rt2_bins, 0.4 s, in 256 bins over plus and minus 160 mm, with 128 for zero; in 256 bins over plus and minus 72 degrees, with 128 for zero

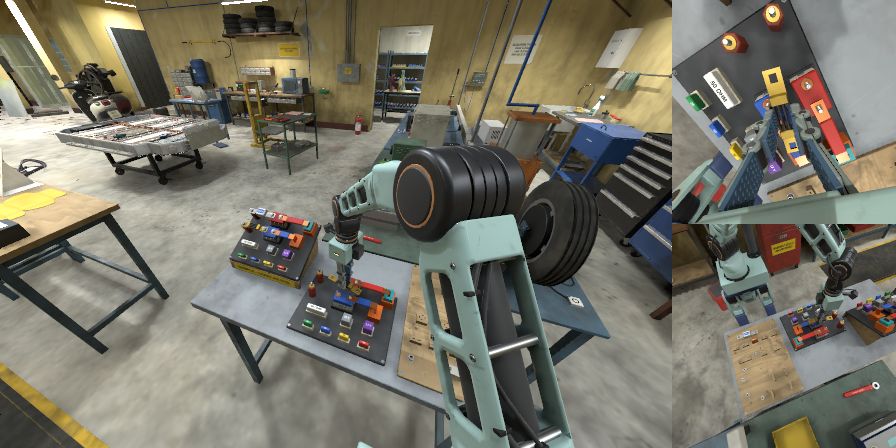R 460 322 111, -1 0 -100, 98 -22 0, 19. Base. Camera 1 168 691, 75 30 -59, 37 -93 0

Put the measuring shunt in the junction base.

0 113 172 123 128 128 149 255 128 128 128
